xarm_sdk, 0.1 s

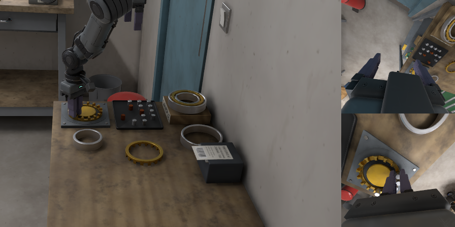R 168 -270 893, 0 0 -100, -87 -50 0, 15. L 462 -30 1123, 0 0 -100, 0 -100 0, 94. Base. Camera -242 -1711 1726, 42 77 -48, 90 -43 10
right.set_servo_cartesian([167.9, -269.7, 892.7, -179.9, -0.1, -60.3])
right.set_gripper_position(136)
left.set_servo_cartesian([462.3, -30.2, 1122.9, -180.0, 0.0, 0.0])
left.set_gripper_position(850)
base.move(0.0, 0.0, 0.0)

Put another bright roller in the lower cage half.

right.set_servo_cartesian([168.0, -269.4, 892.5, -179.8, -0.1, -60.3])
right.set_gripper_position(254)
base.move(0.0, 0.1, 0.0)
